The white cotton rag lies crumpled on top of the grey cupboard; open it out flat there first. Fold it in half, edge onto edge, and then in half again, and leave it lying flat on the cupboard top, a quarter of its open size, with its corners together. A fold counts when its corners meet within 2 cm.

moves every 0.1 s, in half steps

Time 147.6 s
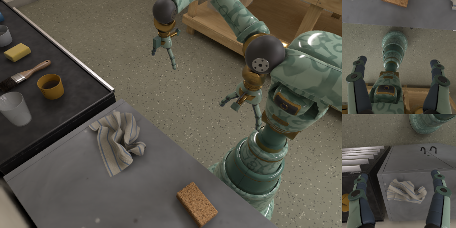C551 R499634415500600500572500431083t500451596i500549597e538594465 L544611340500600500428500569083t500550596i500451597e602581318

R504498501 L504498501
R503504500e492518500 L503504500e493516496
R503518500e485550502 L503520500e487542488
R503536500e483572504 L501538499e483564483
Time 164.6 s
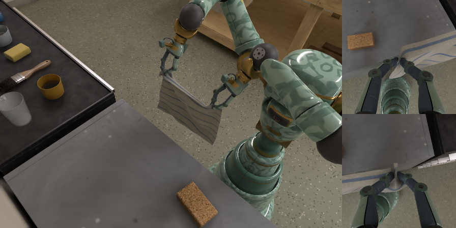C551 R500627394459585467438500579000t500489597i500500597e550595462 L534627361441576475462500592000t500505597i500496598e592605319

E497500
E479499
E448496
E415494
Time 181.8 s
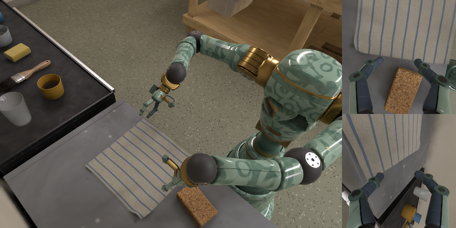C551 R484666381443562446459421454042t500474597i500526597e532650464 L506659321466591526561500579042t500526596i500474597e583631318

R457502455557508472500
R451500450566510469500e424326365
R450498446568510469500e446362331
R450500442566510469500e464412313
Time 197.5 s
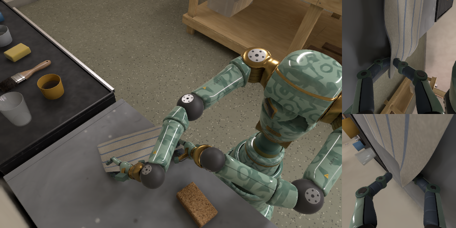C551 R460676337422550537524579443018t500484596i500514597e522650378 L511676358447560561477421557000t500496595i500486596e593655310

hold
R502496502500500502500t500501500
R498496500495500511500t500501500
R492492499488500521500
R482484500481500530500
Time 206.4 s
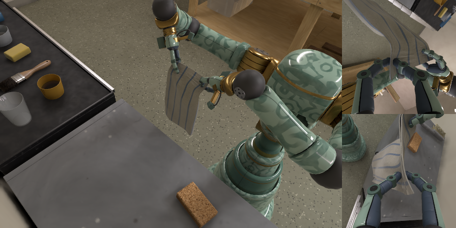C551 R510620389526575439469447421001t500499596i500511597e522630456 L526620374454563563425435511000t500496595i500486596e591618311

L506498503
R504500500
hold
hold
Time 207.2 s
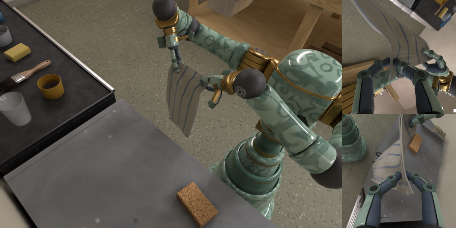C551 R510620389527575439469447421001t500499596i500511597e523630456 L526620374454563563425435511000t500496595i500486596e592618311

hold
hold
hold
hold
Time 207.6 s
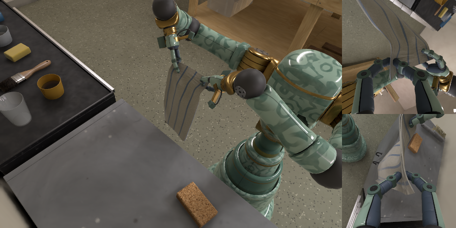C551 R510620389527575439469447421001t500499596i500511597e523630456 L526620374454563563425435511000t500496595i500486596e592618311

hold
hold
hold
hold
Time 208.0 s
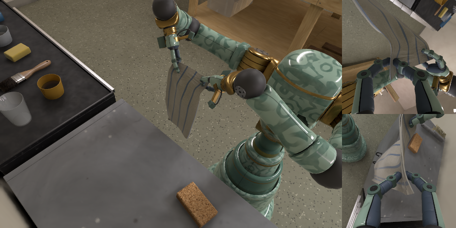C551 R510620389527575439469447421001t500499596i500511597e523630456 L526620374454563563425435511000t500496595i500486596e592618311

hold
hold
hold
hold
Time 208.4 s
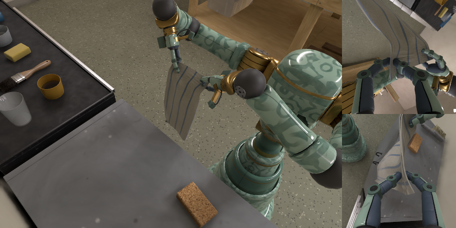C551 R510620389527575439469447421001t500499596i500511597e523630456 L526620374454563563425435511000t500496595i500486596e592618311

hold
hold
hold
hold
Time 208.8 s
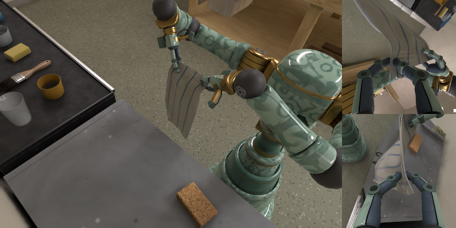C551 R510620389527575439469447421001t500499596i500511597e523630456 L526620374454563563425435511000t500496595i500486596e592618311

R504510500 L504510500
R502522500 L502524500
R500540498 L498542496
R495556491 L493556489500500502500
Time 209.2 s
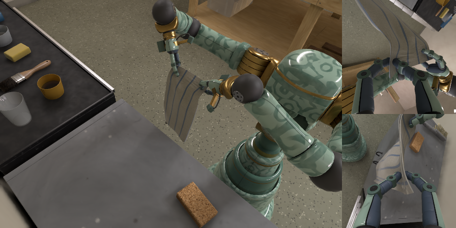C551 R510625389527575439469447421001t500499596i500511597e524632458 L526625374454563563425435511000t500496595i500486596e592621310

R481560476 L481560476
R466556462 L466556460
R452546446 L452546444
R443536435 L443536435
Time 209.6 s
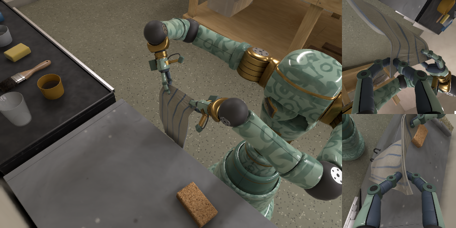C551 R503637381527575439469447421001t500499596i500511597e522632455 L518637366454563563425434511000t500496595i500486596e591630309

R437532431 L437532431
R435530431500500500500 L435530431
R437528431 L437528433499500506500
R441526433e471492416 L441526435498500514500
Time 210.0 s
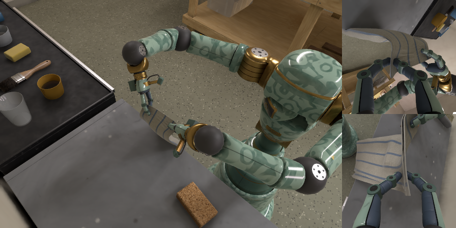C551 R490644368527575439469447421001t500499596i500511597e514631440 L506643353454562563425434511000t500496595i500486596e585634315

R448524442500500502500e478494423 L450526440497500530500
R455520449498500504500e484494428 L458524447497500546500
R461520453497500506500 L463522454496500558500
R462518458497500506500 L464520458495498564500
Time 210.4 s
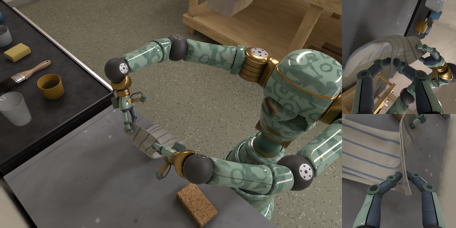C551 R477650354526575439471445421001t500499596i500511597e510630425 L493649339437547562449415512000t500496595i500486596e582641319

R464518460497500506500 L466520458493498566500
R468518464495500506500 L470520462494500558500
R482516478495502506500 L484518480495500532500
R498514496495502506500 L500516498496498504500
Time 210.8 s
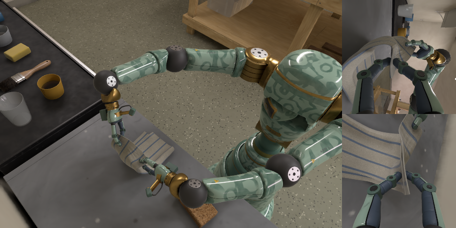C551 R470653347523574437472443423001t500499596i500511597e509631414 L486653332424523561483403515000t500496595i500486596e579646324

R517512514493500505500 L519510514495496473500
R531514528491500507500 L533508528495494451500
R542520539487500511500 L542514539489494451500
R547526545480500516500 L547522545484494460500
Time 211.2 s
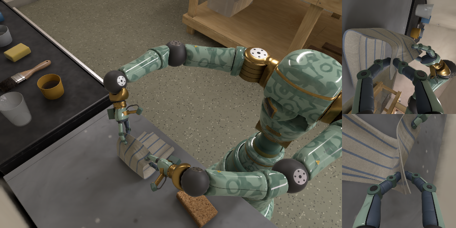C551 R475658352519571432476436427001t500499596i500511598e510635427 L490657336431545556458412519000t500496595i500486596e583645319

R551534550476500521500 L549532550479494474500
R551538550475498523500 L551538550475496487500
R548540543475498525500 L547540545474496501500
R540538537475500523500 L540538539475498511500
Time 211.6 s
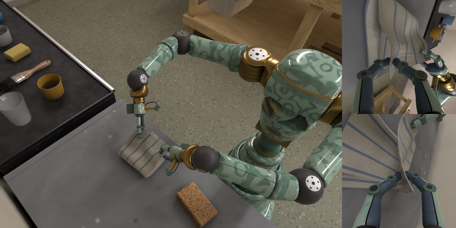C551 R484666362508559420488421440001t500499596i500511598e517638448 L500666346435562544447421532000t500496595i500486596e589644311

R529528525480500518500 L529528527483500512500
R518518516487500513500 L518518516489500509500
R509510507 L509510507493500505500
hold
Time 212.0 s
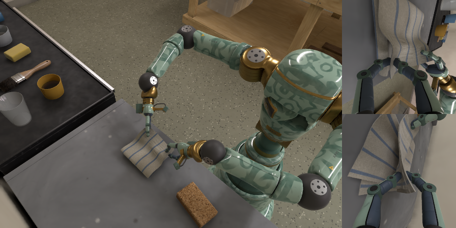C551 R488671366502551414496414449001t500499596i500511598e522638455 L503670350430561538453421540000t500496595i500486596e592645309

hold
hold
hold
R509502495 L508498497
R513508487 L513498491
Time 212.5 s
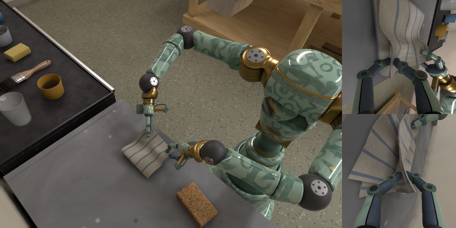C551 R489671365503551414496414449001t500499596i500511598e521638455 L504670350430561538453421540000t500496595i500486596e592645308

R518516482502500500500 L520498484
R520520480504500500500 L520500482
R518522486 L515502488
R511524493502500502500 L506502497
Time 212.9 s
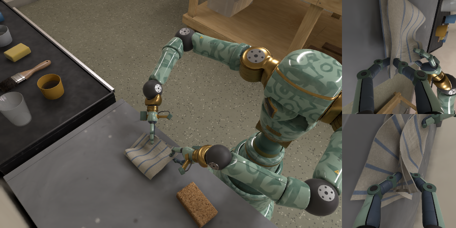C551 R492676361502553415496415447001t500499596i500511598e520640453 L507671347430561538453421540000t500496595i500486596e595645306

R506520497 L502502502
R502514498 L502502502
hold
hold
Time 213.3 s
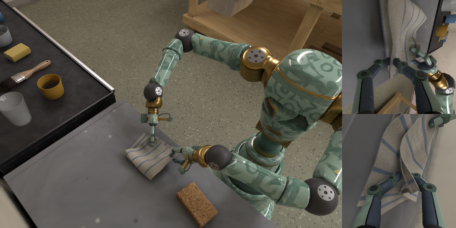C551 R492678361502553415497415447001t500499596i500511598e520640452 L507671347430561538453421540000t500496595i500486596e595646306

hold
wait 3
L502498502
hold
L502498500
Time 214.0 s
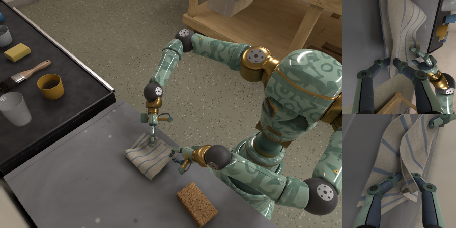C551 R492678361502553415497416447001t500499596i500511598e520640452 L507672347430561538453421540000t500496595i500486596e595646306

hold
hold
R498502502 L498498502
R494502501 L494498503
R490502503 L489498505
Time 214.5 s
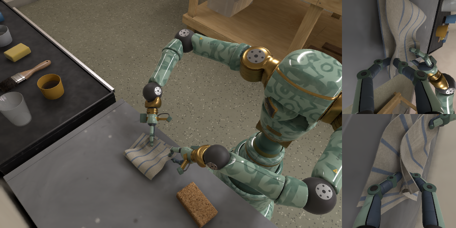C551 R491678361502553415497416447001t500499596i500511598e520640452 L505672347430561538453421540000t500496595i500486596e594646307

R485502504 L485498504
R483502504 L485498504
R485502504 L485498504
R487498505 L488498503
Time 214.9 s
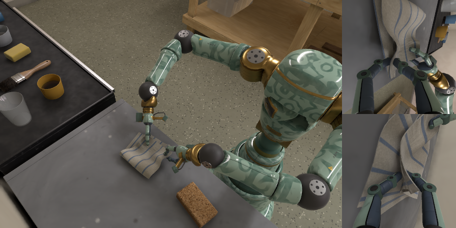C551 R488678362502553415497416447001t500499596i500511598e519641451 L502671348430561538453422540000t500496595i500486596e591646309

R492494503 L492496503
R496482502 L498494502
R500468500
R504462500 L504494500
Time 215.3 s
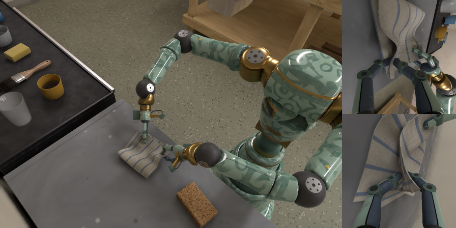C551 R485675363502553415496415447001t500499596i500511598e519640451 L500671349430561538453422540000t500496595i500486596e590645310

R504466500 L504494500
R504480500
hold
hold
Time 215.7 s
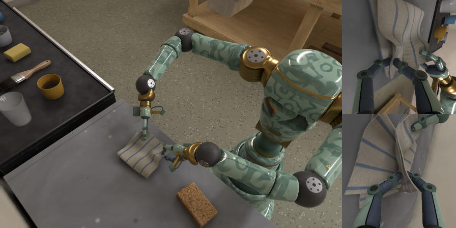C551 R486671363502553415497415447001t500499596i500511598e520639452 L500671349430561538453421540000t500496595i500486596e590645310

hold
R500494498500490500500 L511498509500492500500
R500490496500482500500 L518498518500482500500
R499488494500476500500 L521500524500476500500
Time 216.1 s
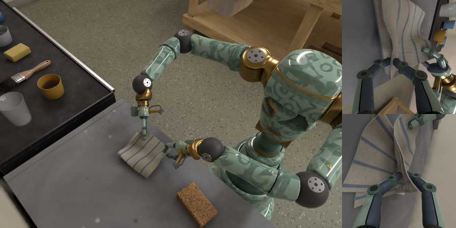C551 R485670362510553416501415447001t500499596i500511598e519640450 L502671351428561532450422536000t500496595i500486596e590644310

R499488494500474500500e483502470 L521504526500474502500
R498490498500482500500e488496479 L514508524500482502500
R496494504 L502510516502492500500
R493498507 L493508511
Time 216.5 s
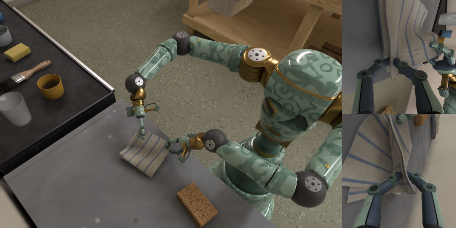C551 R484669362519553417506415447001t500499596i500511598e517640447 L503673355424561524446421530000t500496595i500486596e590645311

R491498507 L489504511
R489498509 L489502511
R489500509 L489502509
R491500509 L489504509
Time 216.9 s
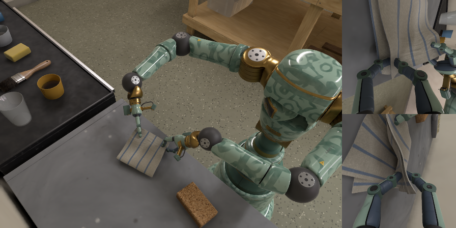C551 R481669364518553417506415447001t500499596i500511598e516640446 L500674357424561524446421530000t500496595i500486596e587646313

R491500507 L489506507
R491500507 L491506507
R493500505 L493506507
R495500506 L495506506
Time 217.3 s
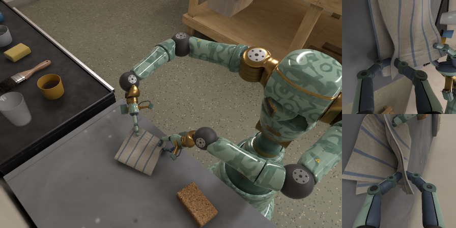C551 R479669365518553417506415447001t500499596i500511598e516640446 L498675358424561524446421530000t500496595i500486596e585647316

R498500504 L498506504
hold
hold
R504498500
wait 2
L504494500
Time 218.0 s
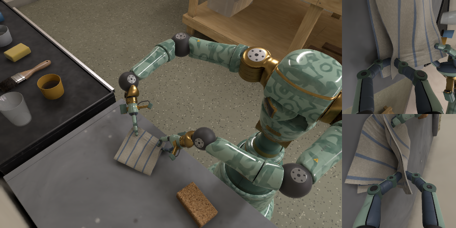C551 R478670366518553417506415447001t500499596i500511598e516640445 L497676359424561524446421530000t500496595i500486596e585647317

L504490500
L504486500
R504498502500498500500 L504484502500498500500
R503496506500492500500 L507484509500492500500
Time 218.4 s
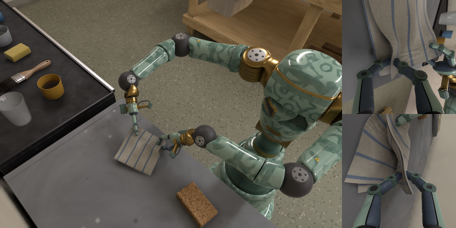C551 R478670366519553417507415447001t500499596i500511598e516640445 L497673359424561523446421529000t500496595i500486596e584646317

R503496512500486500500 L511486513500486500500e493492507
R502496514500484500500 L511488513500484500500e493490507
R503496512500484500500 L509490511500486500500
R503496508 L507492509500492500500
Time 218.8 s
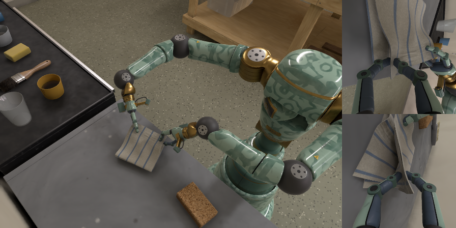C551 R478669369529553420512415448001t500499596i500511598e515641444 L498671361422561515443421524000t500496595i500486596e583644318

L506496503
R504496500
hold
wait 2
R504502500 L506504503
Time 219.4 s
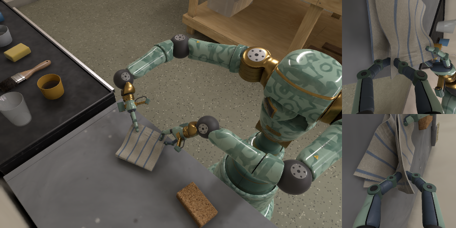C551 R478669369529553420513415448001t500499596i500511598e515641444 L498671361422561515443421524000t500496595i500486596e583644318

R506504503 L506510505
R504504504 L501512506
R500504504 L497512508
R498506504 L495512508
